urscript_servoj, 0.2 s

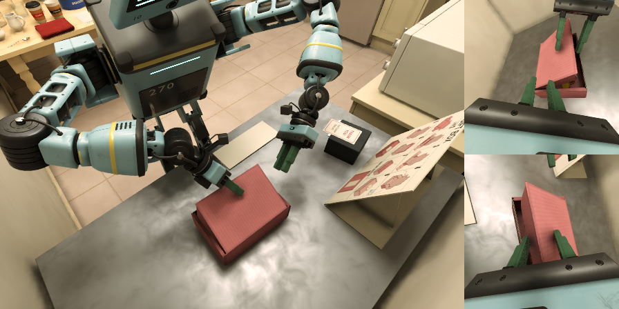R joints 131 33 -107 106 81 -42 -22, 563 -35 924, 36 48 -80, 89 8 45, 49. L joints 152 35 -143 102 34 15 30, 600 101 965, 38 -77 -51, -83 -4 -56, 22. Torso joints 374. Base. Camera 912 -232 1555, -55 31 -77, 52 85 -3
servoj([2.2874, 0.5753, -1.8711, 1.8505, 1.4074, -0.7372, -0.3855]) # right
rq_move(142) # right
servoj([2.6530, 0.6149, -2.5019, 1.7728, 0.5969, 0.2632, 0.5153]) # left
rq_move(203) # left
set_torso([0.374])
set_base([0.000, 0.000, 0.0000])

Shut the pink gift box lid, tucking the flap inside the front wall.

servoj([2.2460, 0.6062, -1.8952, 1.9457, 1.1047, -0.6907, -0.2041]) # right
rq_move(146) # right
set_base([0.000, 0.000, -0.0003])
